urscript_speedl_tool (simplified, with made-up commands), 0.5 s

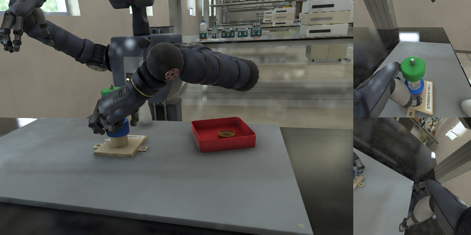R -397 40 754, 0 100 0, -39 0 -92, 96, tips 15 -12 123, 21 106 124, 4 106 125, -13 107 122, -28 104 102. L -160 234 605, -15 85 51, 95 -1 30, 63, tips 15 -8 125, 24 -86 125, 6 -85 125, -10 -40 65, -22 -39 58. Camera 301, -2 35 94, 100 6 0

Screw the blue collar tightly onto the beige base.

right: speedl(in_tool([0.000, 0.000, 0.000, 0.00, 0.00, 0.00]), a=5)
right: rq_move(0)
right: set_thumb([0.000, 0.000, 0.000])
right: set_index([0.000, 0.000, 0.000])
right: set_middle([0.000, 0.000, 0.000])
right: set_ring([0.000, 0.000, 0.000])
right: set_little([0.000, 0.000, 0.000])
left: speedl(in_tool([0.002, 0.005, 0.001, 0.81, -0.01, -1.32]), a=5)
left: rq_move(87)
left: set_thumb([0.000, 0.000, 0.000])
left: set_index([0.000, 0.000, 0.000])
left: set_middle([0.000, 0.000, 0.000])
left: set_ring([0.000, 0.000, 0.000])
left: set_little([0.001, 0.000, 0.003])
